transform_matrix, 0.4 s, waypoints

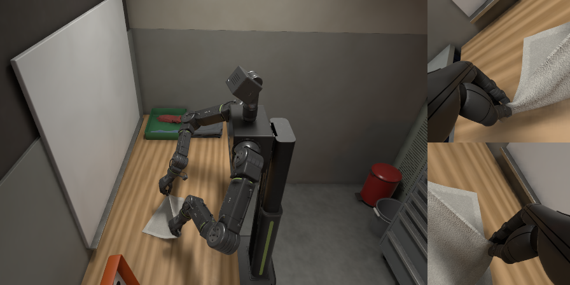R 447 12 131, -6 -3 -100, 90 44 -7, 0, tips 12 33 105, 18 43 106, 3 46 108, -11 39 102, -24 40 92. L 379 223 95, -7 -3 -100, -96 -26 8, 0, tips 13 -27 105, 18 -40 105, 3 -39 106, -11 -38 102, -23 -40 92. Base. Camera 240 1085 1254, -2 -81 -59, -100 1 2
right matrix: -0.438 0.897 -0.061 0.447 0.899 0.437 -0.030 0.012 0.000 -0.068 -0.998 0.131; gripper: 0.000; thumb: 0.012 0.033 0.105; index: 0.018 0.043 0.106; middle: 0.003 0.046 0.108; ring: -0.011 0.039 0.102; little: -0.024 0.040 0.092
left matrix: 0.265 -0.962 -0.071 0.379 -0.964 -0.263 -0.028 0.223 0.008 0.075 -0.997 0.095; gripper: 0.000; thumb: 0.013 -0.027 0.105; index: 0.018 -0.040 0.105; middle: 0.003 -0.039 0.106; ring: -0.011 -0.038 0.102; little: -0.023 -0.040 0.092
base: 0.000 0.000 0.000

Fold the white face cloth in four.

right matrix: -0.438 0.897 -0.061 0.447 0.899 0.437 -0.030 0.012 0.000 -0.068 -0.998 0.130; thumb: 0.019 0.072 0.079; index: 0.015 0.019 0.092; middle: 0.004 0.030 0.098; ring: -0.010 0.039 0.102; little: -0.023 0.041 0.092
left matrix: 0.264 -0.962 -0.071 0.380 -0.964 -0.263 -0.027 0.222 0.008 0.075 -0.997 0.095; thumb: 0.018 -0.066 0.081; index: 0.014 -0.018 0.092; middle: 0.005 -0.026 0.097
